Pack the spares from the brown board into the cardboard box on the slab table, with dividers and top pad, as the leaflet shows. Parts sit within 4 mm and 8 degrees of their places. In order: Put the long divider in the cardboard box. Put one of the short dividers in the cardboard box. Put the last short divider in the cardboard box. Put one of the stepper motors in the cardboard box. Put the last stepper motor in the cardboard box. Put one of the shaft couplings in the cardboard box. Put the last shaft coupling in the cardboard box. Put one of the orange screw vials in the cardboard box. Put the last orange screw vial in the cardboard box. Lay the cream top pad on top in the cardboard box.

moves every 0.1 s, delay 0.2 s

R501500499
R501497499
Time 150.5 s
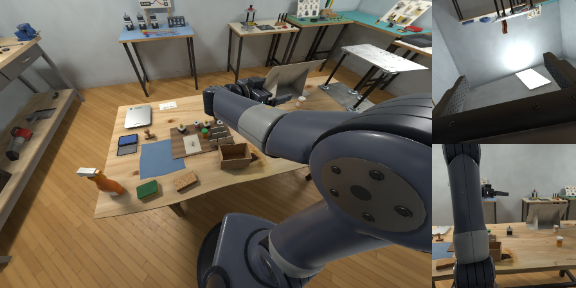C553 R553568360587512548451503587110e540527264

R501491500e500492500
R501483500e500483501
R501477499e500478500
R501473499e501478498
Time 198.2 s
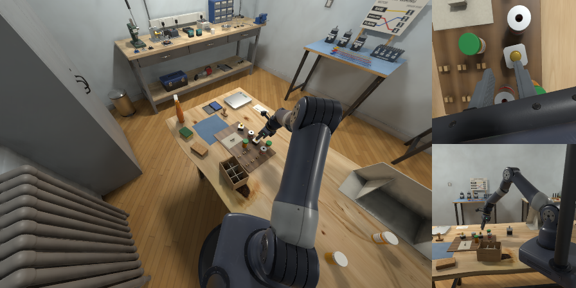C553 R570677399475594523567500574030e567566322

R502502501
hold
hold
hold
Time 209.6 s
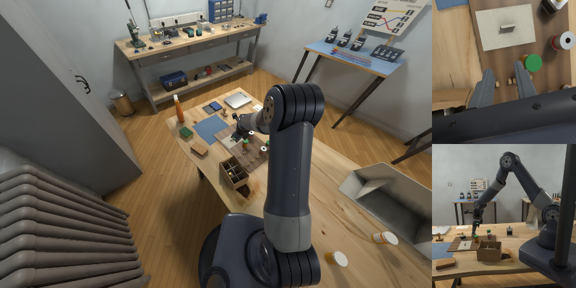C553 R535668390497593537572476565030e542551312

R507500524501518505500
R507501524501518505500
R507502522500518505500
R508502523500518506500
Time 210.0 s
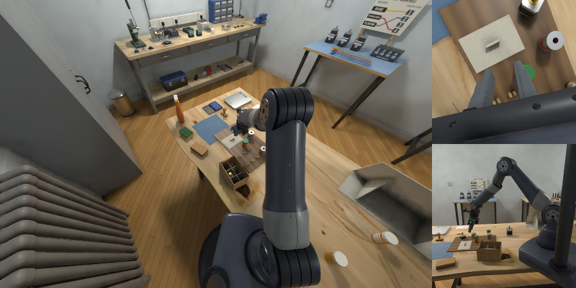C553 R537669401501592539589481542030e542556317

R507501523500518506500
R507501523499518505500
R507502523499519505500
R507504524500519505500
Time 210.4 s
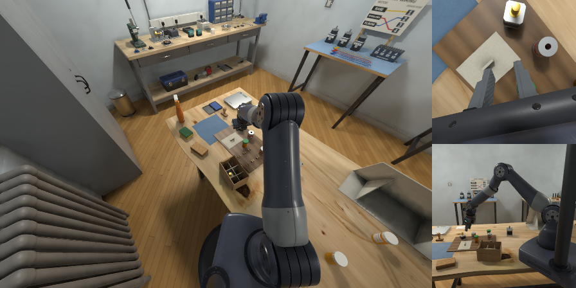C553 R540670411504593537598489517030e543563322

R508506526500518505500
R509511530500517504500
R509517533501516504500
R507518526501510502500
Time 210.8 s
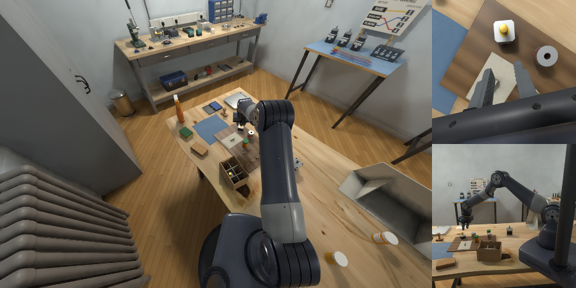C553 R543672422507594534599496489030e544574329

R506516518501505501500
R504508509
R502502502
hold
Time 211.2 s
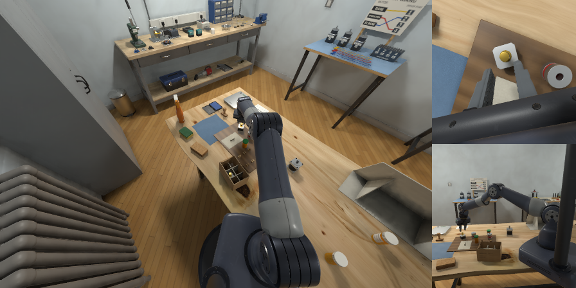C553 R546680433509594533596500472030e545591336

R500499499
R500500500
R502507502
R504514504499500500500
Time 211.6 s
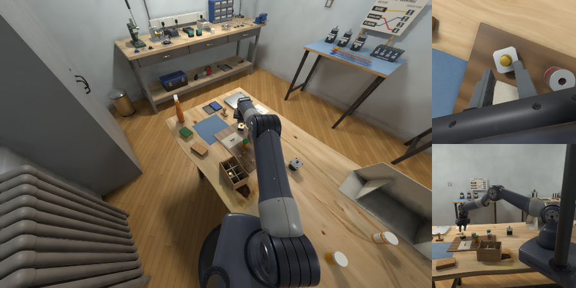C553 R546680434509594533596500472030e545593336

R504516504
R503514504
R502510503
R501506501
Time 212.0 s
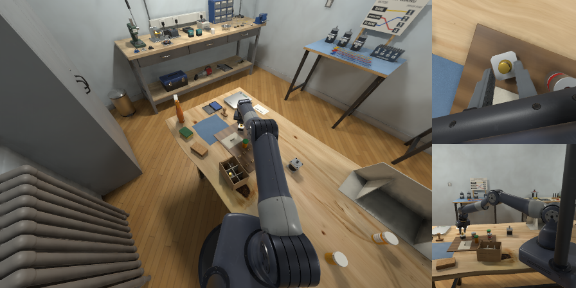C553 R547686436509594532596500472030e545600338

R501502500
hold
hold
R500499499500500500470
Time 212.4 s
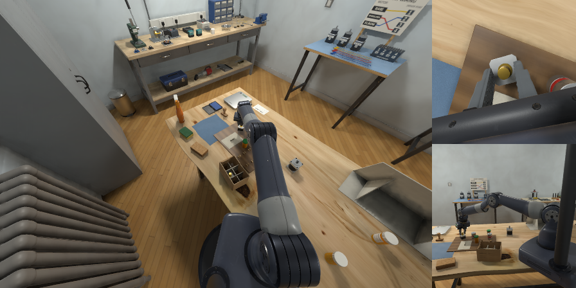C553 R548689437510594532596500472030e546604339

hold
hold
hold
hold
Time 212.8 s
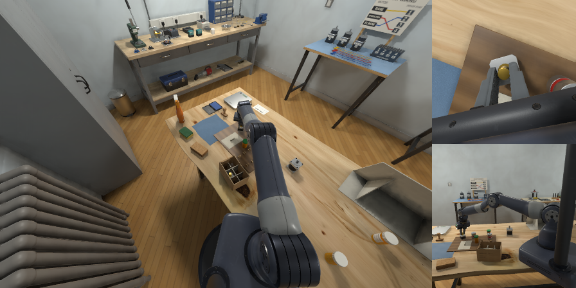C553 R548689437510594532596500472018e545604339

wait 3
R500489499
R500477499
R501461499
R501450497
R499446490500502500500
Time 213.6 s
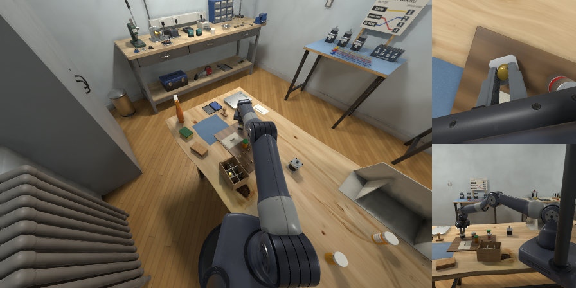C553 R548685437510594532596500472015e545602338

R497452479499505501500
R495467465499509501500
R493482451499512500500
R491493444499513500500
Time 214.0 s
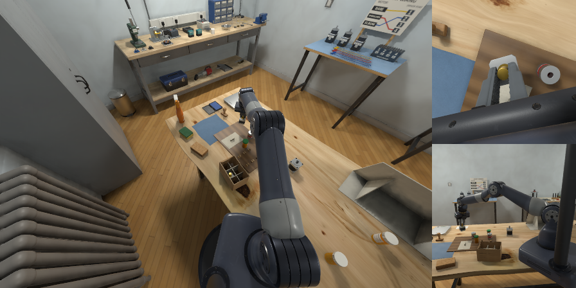C553 R547665433510594531595500469015e545584334

R491496444499513501500
R492498444499514501500
R492499444499514500500
R491500443499514500500
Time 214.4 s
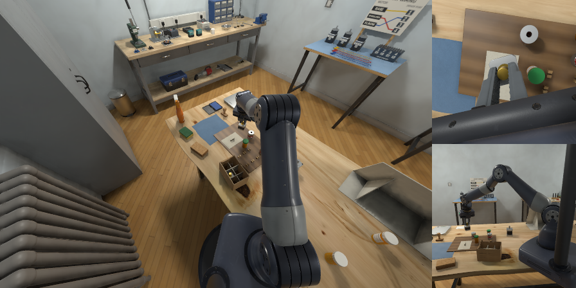C553 R543660411515595528588500452015e542562322

R491500445499513500500
R491501445500513500500
R491502444500514500500
R491503443500514500500
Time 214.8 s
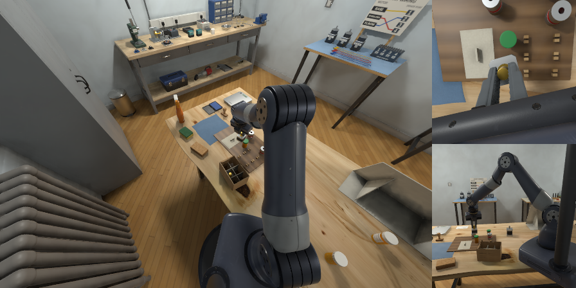C553 R540661388520595524576500435015e538550310

R491503444500514500500
R492503446500513499500
R492504450500512499500
R494503459500510499500
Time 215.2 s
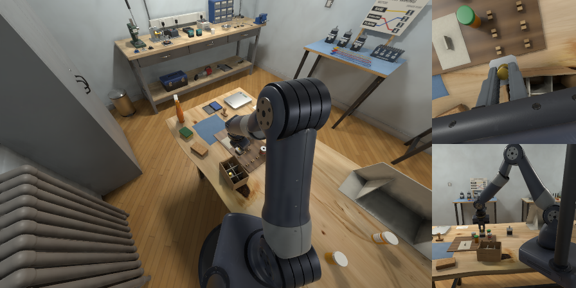C553 R536662364525595520561500421015e535542299

R496501471500508500500
R498500485
R500499495500501500500
hold
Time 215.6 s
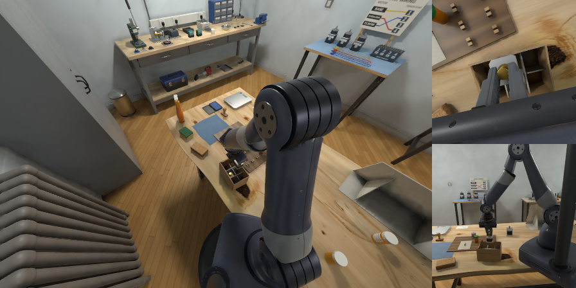C553 R533664346529594516548500412015e532538293

hold
R501505500
R502510500
R502513500
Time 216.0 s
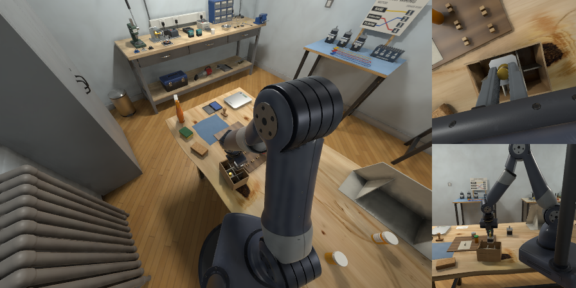C553 R533664345529594516547500412015e532538292

R501515500
R501515500
R501515500
R501515499
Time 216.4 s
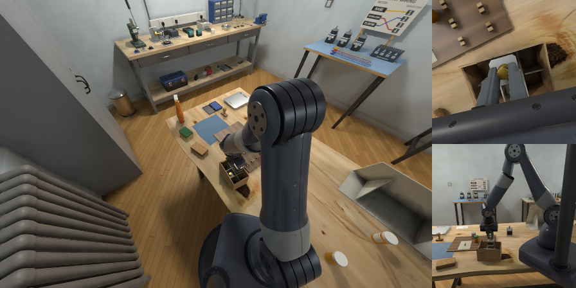C553 R533671346530594516547500412015e531541297

R500516499
R500519498
R500523499
R501523499
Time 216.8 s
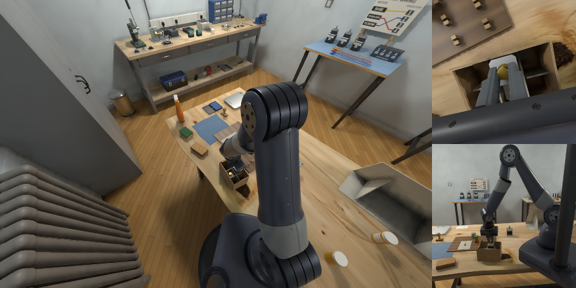C553 R533679346529594516547500412015e529545303

R501520499
R500514499
R500509499
R501504499
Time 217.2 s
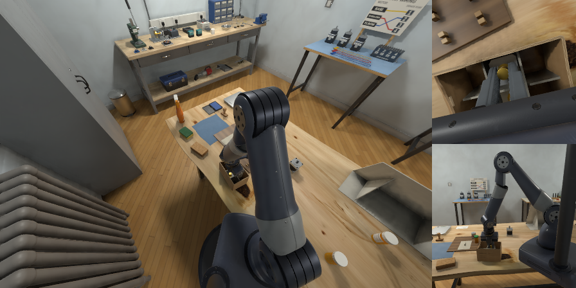C553 R533689346530594516547500412015e526552310

hold
hold
hold
R500499499500500500510
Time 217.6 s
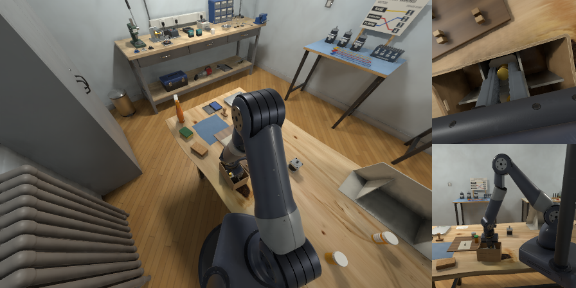C553 R533691346530594516547500412015e525555312

R500499499500500500506
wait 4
R501499499
R501493499
R501485500
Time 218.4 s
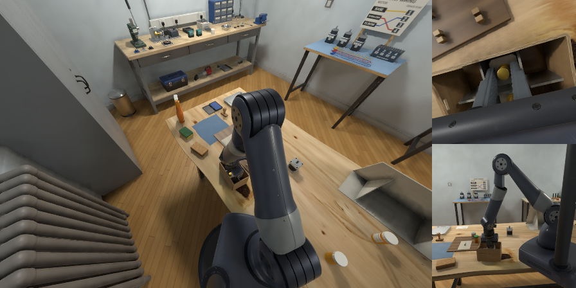C553 R533690346530594516547500412021e525555312

R501474500
R501466500500500500531
R503461505501500502500
R506462512502499504500
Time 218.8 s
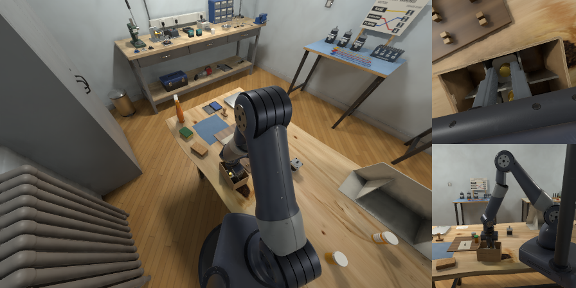C553 R533684346530594516547500412021e527550307

R511473527503498507500
R514488540504497510500
R518496545505497511500
R522499544504497511500
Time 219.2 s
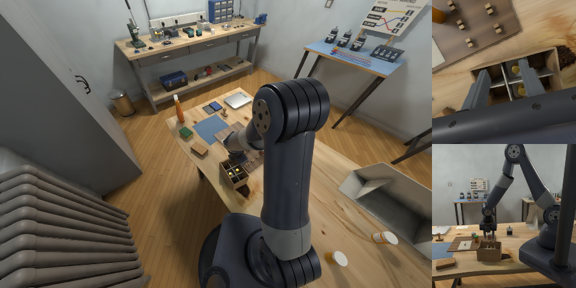C553 R536669352523595519549505413048e534541299

R528501538501497509500
R535502532498497508500
R540503522494497505500
R545505515491498503500
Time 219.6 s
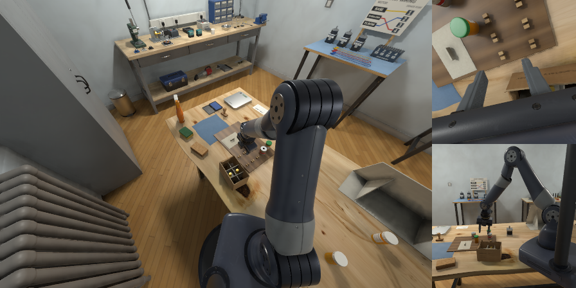C553 R545669371507597523551517415052e545545305

R546508510489498502500
R546511508489498501500
R541517510491499500500
R534521511493500500500
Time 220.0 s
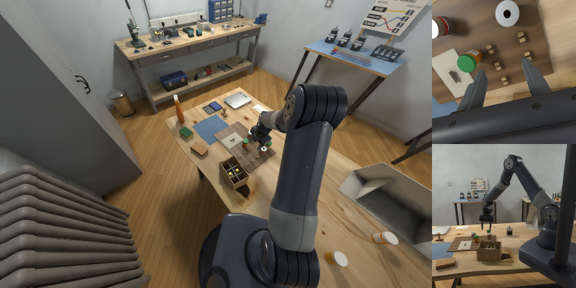C553 R563671379500599511553509415052e556553313

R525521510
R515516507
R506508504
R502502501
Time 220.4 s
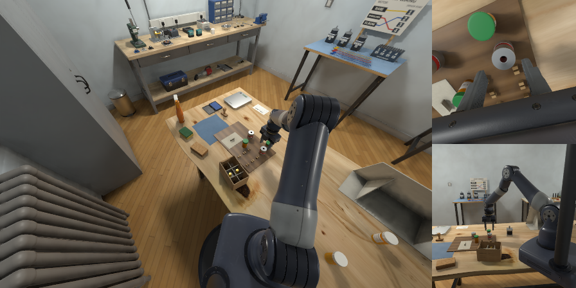C553 R578680383499600500553500415052e565565322

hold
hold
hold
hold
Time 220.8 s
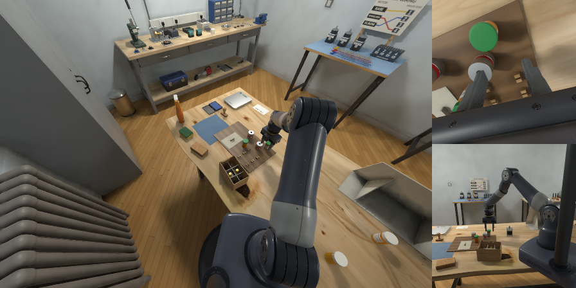C553 R580682385500600500553500415052e566567323

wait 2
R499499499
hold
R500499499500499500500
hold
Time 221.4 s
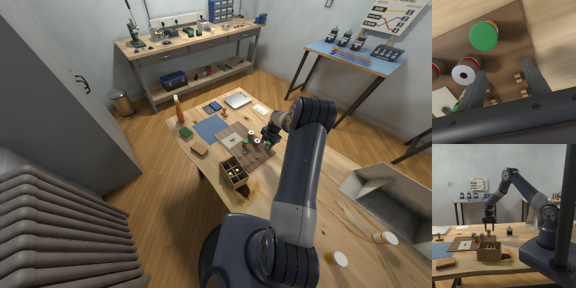C553 R579682385500600500553501415052e566567323

R497499505
R492500516500498500500
R487502528500496500500
R483502536500495500500
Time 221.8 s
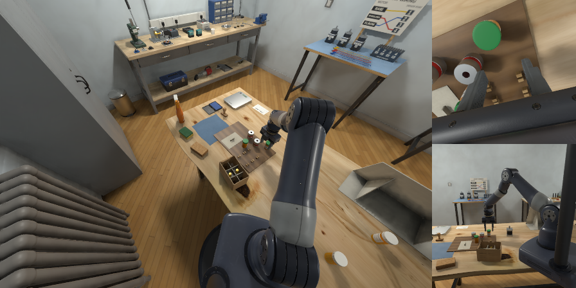C553 R578682387500600500554500416052e565567324

R485505531500496500500
R491511517
R497513506
R500510501
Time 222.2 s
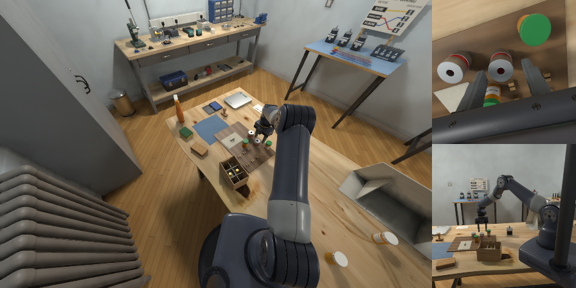C553 R572684400500600500559500420052e562577330

R500506500
hold
R500500499
R501499499500499500460
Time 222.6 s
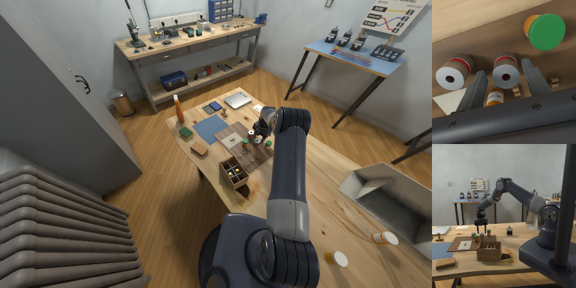C553 R572689401500600500559500419052e561582332

R501499499500499500460
R500499499500500500460
R500499499500500500460
R500499499500500500490
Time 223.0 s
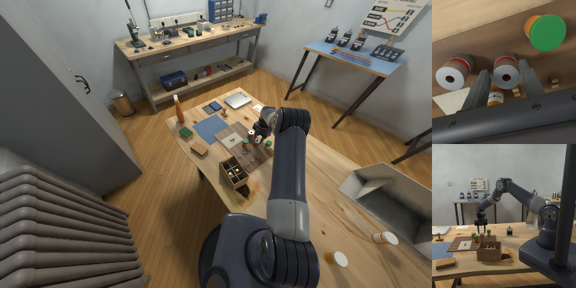C553 R572689401500600500560500420042e562582332

R500499499501500500490
R500499499501500500490
R500499499500500500500
hold
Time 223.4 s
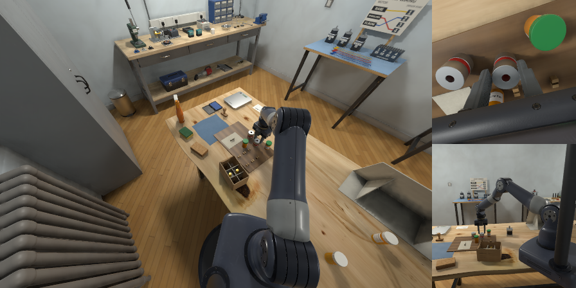C553 R572689401500600500560500420039e561582332

hold
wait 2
R500490499
R500479499
R500466499
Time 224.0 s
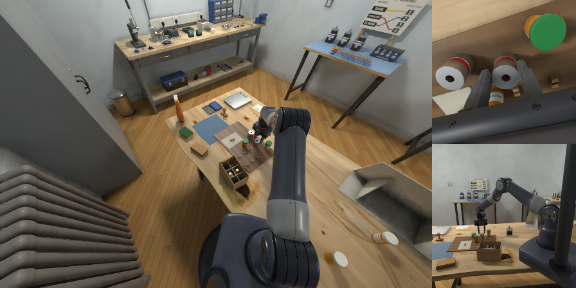C553 R572688401500600500560500420039e561582332

R500458498
R498453495500499500500
R494454489500497500500
R486465476500494500500
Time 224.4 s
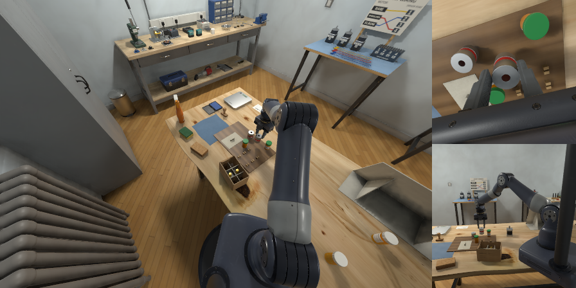C553 R571673401500600500560500420039e561574328

R479478464499491500500
R475489458499489500500
R474495457500488500500
R474498456500488501500
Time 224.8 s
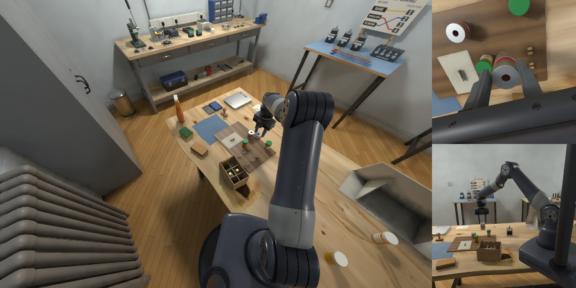C553 R564661389500600500568500427039e557559319

R474499456499488501500
R474500457499489500500
R473501456500488500500
R474502456500488500500
